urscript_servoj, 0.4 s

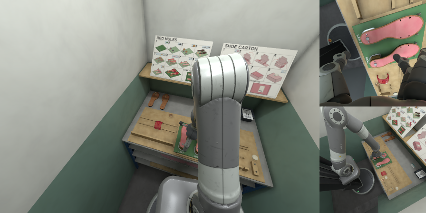R joints -27 27 -27 133 23 29 -5, 443 17 935, 0 0 -100, 89 -45 0, 124, tips 0 -77 176, 30 125 157, 0 71 178, -30 124 157. Torso joints 841. Base. Camera 18 168 1710, 67 10 -73, 15 -99 0
servoj([-0.4731, 0.4774, -0.4674, 2.3249, 0.3938, 0.4985, -0.0886])
rq_move(47)
set_thumb([0.000, -0.077, 0.176])
set_index([0.030, 0.125, 0.157])
set_middle([0.000, 0.071, 0.178])
set_ring([-0.030, 0.124, 0.157])
set_torso([0.841])
set_base([0.000, 0.000, 0.0000])

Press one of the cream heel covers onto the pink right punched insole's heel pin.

servoj([-0.1551, 0.4923, -0.3973, 2.3238, 0.3733, 0.4671, -0.4112])
rq_move(94)
set_thumb([0.000, -0.065, 0.176])
set_middle([0.000, 0.052, 0.178])
set_base([0.000, 0.000, -0.0001])
